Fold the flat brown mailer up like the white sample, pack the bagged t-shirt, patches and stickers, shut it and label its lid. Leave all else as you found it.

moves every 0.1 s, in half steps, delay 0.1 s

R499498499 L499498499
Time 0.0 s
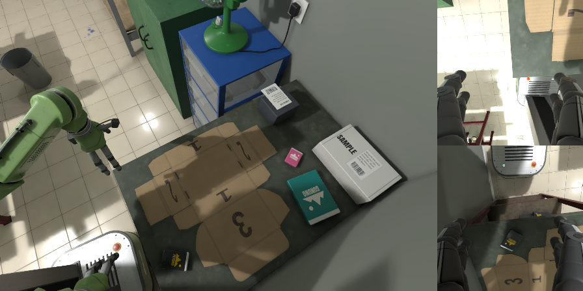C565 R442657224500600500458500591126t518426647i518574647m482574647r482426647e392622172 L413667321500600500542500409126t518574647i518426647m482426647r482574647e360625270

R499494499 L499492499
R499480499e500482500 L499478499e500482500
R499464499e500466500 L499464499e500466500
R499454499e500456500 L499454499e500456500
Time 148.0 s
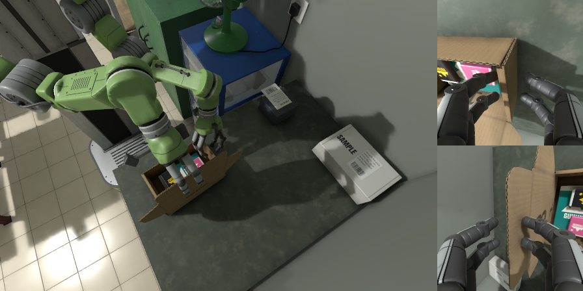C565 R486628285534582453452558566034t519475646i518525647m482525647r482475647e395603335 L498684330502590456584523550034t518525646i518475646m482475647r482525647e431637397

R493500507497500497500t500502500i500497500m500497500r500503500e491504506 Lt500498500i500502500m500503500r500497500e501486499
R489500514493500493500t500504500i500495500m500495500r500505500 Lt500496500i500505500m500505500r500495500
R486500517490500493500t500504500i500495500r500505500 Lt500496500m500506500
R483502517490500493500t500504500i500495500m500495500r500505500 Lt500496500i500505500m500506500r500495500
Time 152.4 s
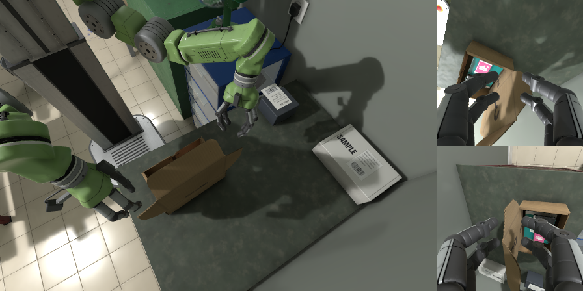C565 R450636271537592489446531578034t518475647i518525646m482525647r482475646e372613323 L519644331488592463587492452034t518525647i518475646m482475646r482525646e459613387

R499528445527490490500 L543482444489560486500
R497508483 L538480448490556484500
L520486472493534490500
L503492494
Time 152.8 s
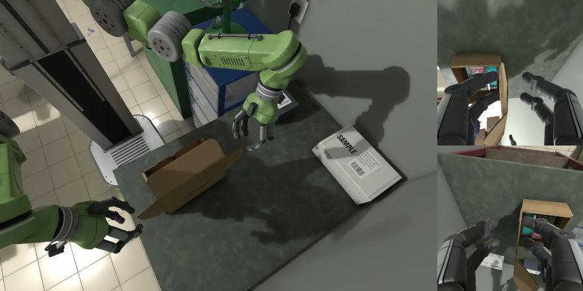C565 R450641261541591507442521579034t518475647i518525646m482525647r482475646e372608310 L528641318480591463559481421034t518525647i518475646m482475646r482525646e472602378

R496498504 L494496503497500497500
hold
hold
hold
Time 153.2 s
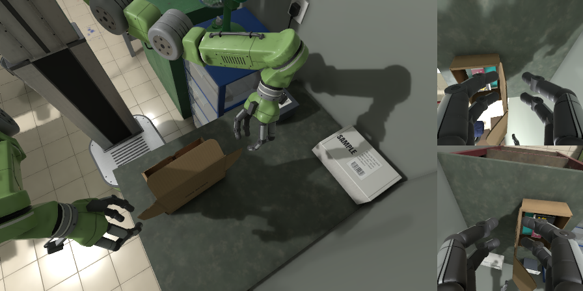C565 R450641262542591506443521579034t518475647i518525647m482525647r482475646e372608310 L528641319480590462557479421034t518525647i518475646m482475646r482525646e473601377

hold
hold
L496498501
hold
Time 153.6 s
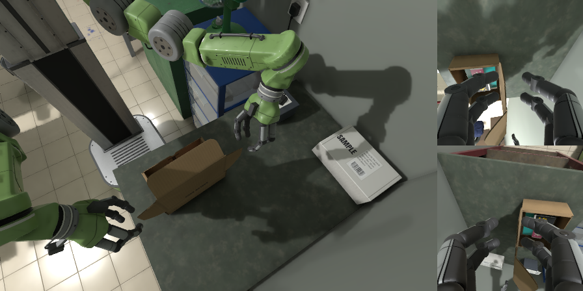C565 R450641262542591506443521579034t518475647i518525646m482525647r482475646e372608310 L529641318481590462557479421034t518525647i518475646m482475646r482525646e473601377

R496498501
hold
hold
R497522506 L492522500
R499546513499500499500 L486546497
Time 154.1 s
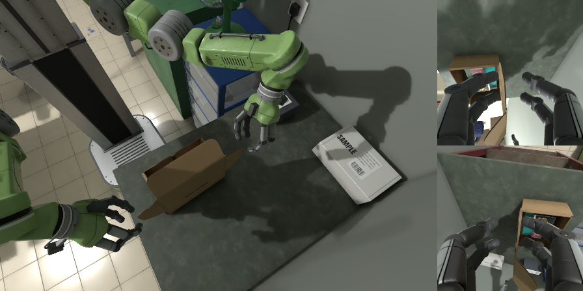C565 R450641262542591506443521579034t518475647i518525647m482525647r482475646e372608310 L528641318481591462557479421034t518525647i518475646m482475646r482525646e473601377

R499558516 L482558496499500499500
R499552513 L484550496
R497534508499500499500 L489530497
L494508500
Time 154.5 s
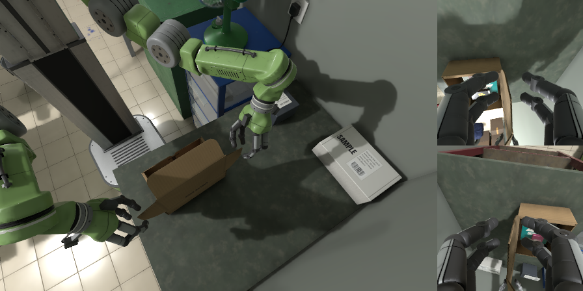C565 R450653264542591506443522579034t518475647i518525647m482525647r482475646e370614313 L526653317481590462557479421034t518525647i518475646m482475646r482525646e470608378

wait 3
L497498500
hold
R497496500
hold
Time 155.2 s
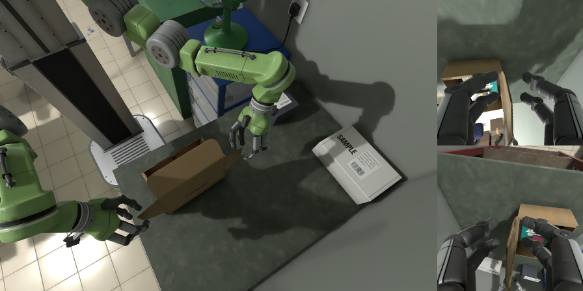C565 R450653265542590505443522579034t518475647i518525647m482525647r482475646e370615314 L526654317481590462557478421034t518525647i518475646m482475646r482525646e470608378

hold
hold
R496498504500508500500t500505500i500495500m500495500r500505500 L494498503500494500500t500495500i500505500m500505500r500495500
R494498506501516499500 L493496504500486500500
